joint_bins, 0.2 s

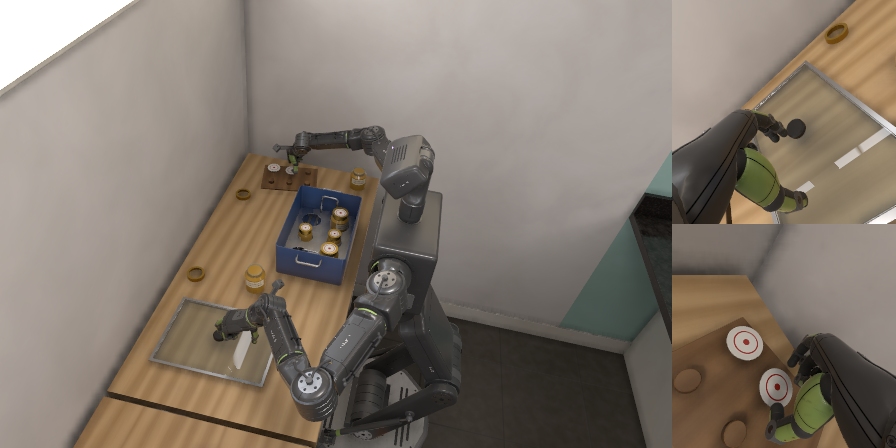R joints 78 67 -100 62 58 -53 74, 514 -637 38, 0 0 -100, 48 -88 0, 33, tips 16 14 109, 15 80 110, 6 44 75, -10 40 66, -21 39 60. L joints 75 71 -91 128 44 -61 64, 429 252 87, -1 0 -100, -100 9 1, 76, tips 15 -1 124, 23 -92 126, 6 -93 125, -10 -40 66, -22 -39 60. Torso joints 467. Base. Camera 88 1067 1348, 9 -73 -68, -98 -20 9

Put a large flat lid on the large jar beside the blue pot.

123 126 128 125 127 133 131 88 128 128 128 128 128 128 128 128 128 128 128 128 128 128 128 128 128 128 128 128 128 128 203 128 128 128 128 128 128 128 128 128 128 128 128 128 128 128 128 128 128 128
